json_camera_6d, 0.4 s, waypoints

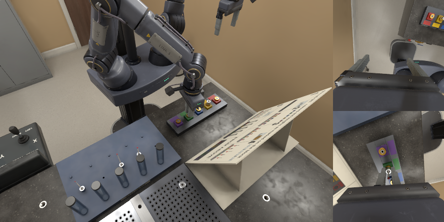R 92 4 784, 0 64 77, -39 -70 59, 14. L 266 -376 870, 0 64 77, -74 52 -43, 110. Base. Camera 664, 0 -64 -77
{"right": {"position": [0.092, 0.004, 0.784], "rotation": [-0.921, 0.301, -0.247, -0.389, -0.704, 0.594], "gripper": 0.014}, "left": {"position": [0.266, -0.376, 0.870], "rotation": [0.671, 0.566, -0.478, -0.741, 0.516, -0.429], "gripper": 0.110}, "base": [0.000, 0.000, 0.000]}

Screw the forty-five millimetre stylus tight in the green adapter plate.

{"right": {"position": [0.092, 0.004, 0.785], "rotation": [-0.977, 0.165, -0.133, -0.212, -0.748, 0.629], "gripper": 0.030}, "left": {"position": [0.266, -0.376, 0.871], "rotation": [0.671, 0.566, -0.479, -0.741, 0.516, -0.429], "gripper": 0.110}, "base": [0.000, 0.000, 0.000]}
